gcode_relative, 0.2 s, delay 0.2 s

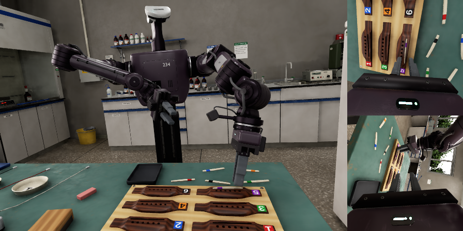R 524 37 175, 87 38 -32, 23 26 94, 25. L 740 187 49, 16 -25 -96, -97 15 -20, 20. Camera 1221 40 314, -98 1 -19, 2 100 -8

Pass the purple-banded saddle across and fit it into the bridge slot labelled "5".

T2 G91 G1 X-23.6 Y1.2 Z22.7
